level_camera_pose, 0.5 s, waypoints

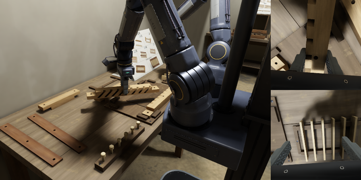R 236 374 1222, 0 100 0, 55 0 84, 110. L -43 420 854, -1 100 0, -29 0 96, 40. Base. Camera 1338, 1 44 90, 100 -2 0
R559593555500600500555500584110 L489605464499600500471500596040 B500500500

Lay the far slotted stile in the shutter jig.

L498605488500600499422500563027
